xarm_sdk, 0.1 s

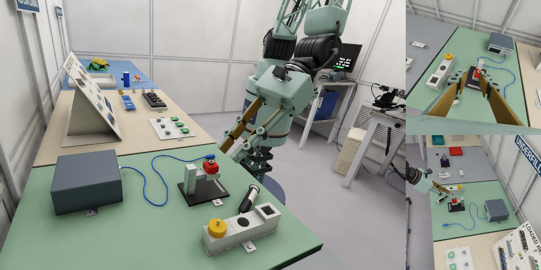R 593 512 136, 69 7 -72, 14 -99 3, 39. Camera 897 906 394, -43 -80 -42, -90 43 10
arm.set_servo_cartesian([593.0, 511.7, 136.2, 177.2, -44.0, 9.8])
arm.set_gripper_position(187)

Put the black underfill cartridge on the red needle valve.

arm.set_servo_cartesian([566.4, 549.7, 110.1, 172.6, -42.9, 29.4])
